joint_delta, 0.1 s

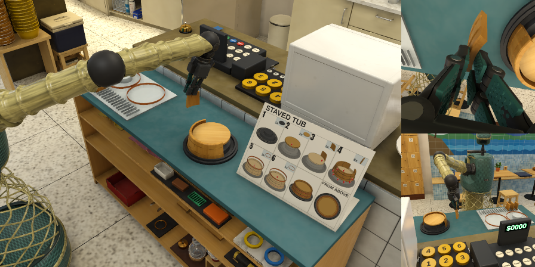R joints 129 47 32 65 138 92 21, 797 -562 187, -23 22 -95, -37 -92 -13, 10. Torso joints 506. Camera -227 -1496 1052, 59 51 -62, 65 -76 0

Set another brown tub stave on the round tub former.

R493515481443535472638490
